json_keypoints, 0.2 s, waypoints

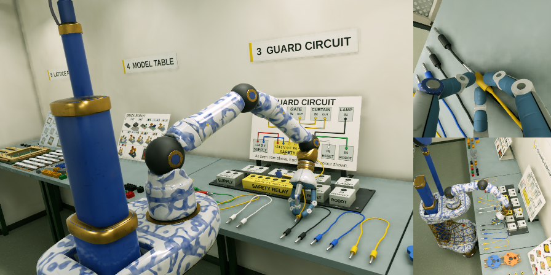R 443 -208 761, -60 -8 -80, 79 11 -60, 14, tips 0 -19 146, 12 3 147, -13 4 146. Base. Camera -553 -697 1322, 73 64 -24, 63 -77 -12
{"arm": {"points": [514.9, -197.8, 856.3, 429.6, -209.3, 771.0, 456.2, -205.8, 750.6], "thumb": [0.0, -18.7, 146.0], "index": [11.9, 3.4, 146.5], "middle": [-12.8, 4.2, 146.4]}, "base": [0.0, 0.0, 0.000]}

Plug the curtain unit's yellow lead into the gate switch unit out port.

{"arm": {"points": [519.5, -193.5, 884.7, 444.8, -202.7, 790.7, 461.3, -200.6, 779.5], "thumb": [0.0, -19.0, 146.1], "index": [3.8, 2.8, 143.4], "middle": [-5.7, 3.1, 143.4]}}
